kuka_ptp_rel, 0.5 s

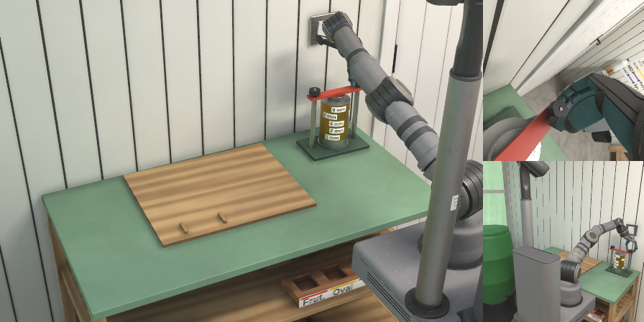R joints -15 62 -56 34 14 81 66, 635 -109 194, 0 0 -100, 20 -98 0, 24, tips 11 20 104, 18 57 106, 3 57 105. Torso joints 574. Base. Camera -918 964 1096, 77 -36 -53, -42 -91 -1

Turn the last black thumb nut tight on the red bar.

PTP_REL {A1 -6.61, A2 -8.27, A3 1.44, A4 17.72, A5 -1.36, A6 -15.54, A7 -13.63}
GRIP(29.9)
SET_thumb({thumb_x -3.9, thumb_y -13.9, thumb_z 2.3})
SET_index({index_x -0.1, index_y 9.6, index_z 2.0})
SET_middle({middle_x -0.2, middle_y 5.1, middle_z 0.4})
